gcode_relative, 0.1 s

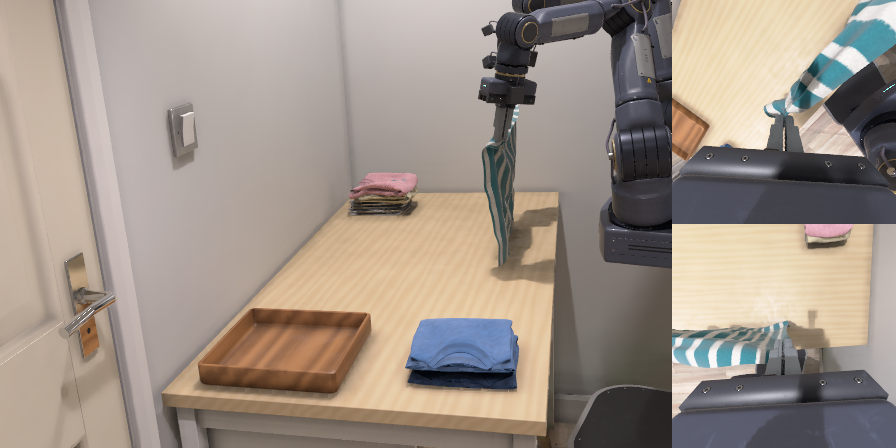R 413 17 348, 22 6 -97, 26 -97 -1, 2. L 335 310 303, 17 4 -98, -67 -72 -15, 3. Base. Camera -239 1929 634, 51 -81 -28, -86 -51 -8

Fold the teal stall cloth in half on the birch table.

T1 G91 G1 X7.3 Y2.1 Z-9.1
T2 G91 G1 X6.6 Y1.6 Z-9.2 A0.0 B0.3 C0.0 S2.1
